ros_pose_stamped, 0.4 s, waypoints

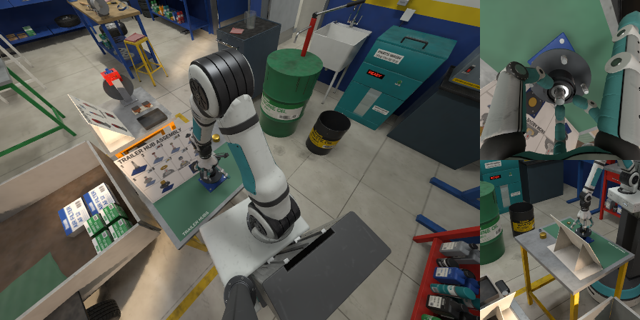R 465 60 115, 0 0 -100, -25 97 0, 44, tips 0 -30 133, 111 -36 131, 18 24 133, -17 24 133, -106 -34 135. Base. Camera 2 151 894, 47 -29 -84, -52 -85 0
pose: {position: {x: 0.4654, y: 0.0601, z: 0.1145}, orientation: {x: -0.127, y: 0.992, z: 0.001, w: 0.000}}
gripper: {position: 0.0438}
thumb: {thumb_x: 0.0000, thumb_y: -0.0299, thumb_z: 0.1327}
index: {index_x: 0.1107, index_y: -0.0362, index_z: 0.1311}
middle: {middle_x: 0.0176, middle_y: 0.0242, middle_z: 0.1331}
ring: {ring_x: -0.0174, ring_y: 0.0243, ring_z: 0.1328}
little: {little_x: -0.1058, little_y: -0.0344, little_z: 0.1354}
base: {forward: 0.0000, left: 0.0000, turn_left: 0.000}

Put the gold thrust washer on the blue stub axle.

pose: {position: {x: 0.4655, y: 0.0523, z: 0.1424}, orientation: {x: -0.127, y: 0.992, z: 0.001, w: 0.001}}
gripper: {position: 0.0440}
thumb: {thumb_x: 0.0000, thumb_y: -0.0300, thumb_z: 0.1327}
index: {index_x: 0.1134, index_y: -0.0367, index_z: 0.1285}
middle: {middle_x: 0.0178, middle_y: 0.0243, middle_z: 0.1330}
ring: {ring_x: -0.0176, ring_y: 0.0243, ring_z: 0.1327}
little: {little_x: -0.1097, little_y: -0.0362, little_z: 0.1318}
